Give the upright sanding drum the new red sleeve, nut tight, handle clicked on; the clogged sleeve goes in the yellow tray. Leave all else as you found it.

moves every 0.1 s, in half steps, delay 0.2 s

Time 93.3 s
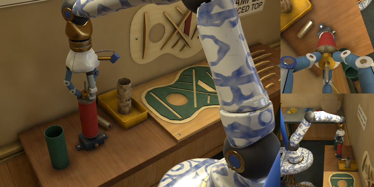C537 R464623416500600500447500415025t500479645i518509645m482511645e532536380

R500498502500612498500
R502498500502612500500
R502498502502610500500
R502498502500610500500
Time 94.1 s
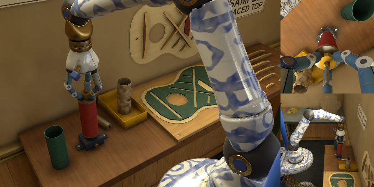C537 R464623416500600500421500561025t500480645i518509645m482511645e528535373

R504498500500612498500
R504498500500612500500
R504498500500612500500
R504498500500610498500i484495493m512489493
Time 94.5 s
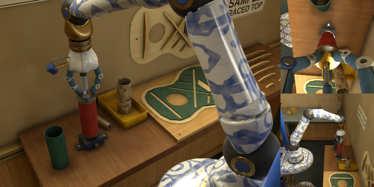C537 R464623416500600500493500600025t500480645i518509645m482511645e526535370

R504498500500610498500
R502498498502612500500
R502498498502610500500
R502498498500610500500
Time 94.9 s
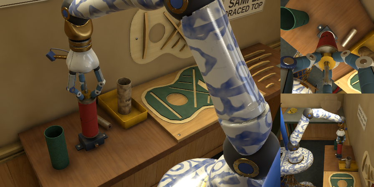C537 R464623416500600500569500572025t500479645i518509645m482510645e524535367

R502498498500610500500
R502498498500610500500
R500498498500604500500
R500498498500564498500
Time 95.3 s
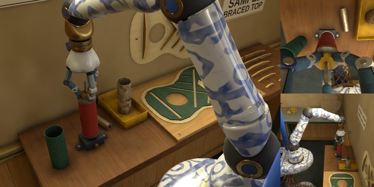C537 R464623416500600500600500497025t500479645i517509645m481510645e521535364

R500498498500522500500
R500498498500504500500
hold
hold
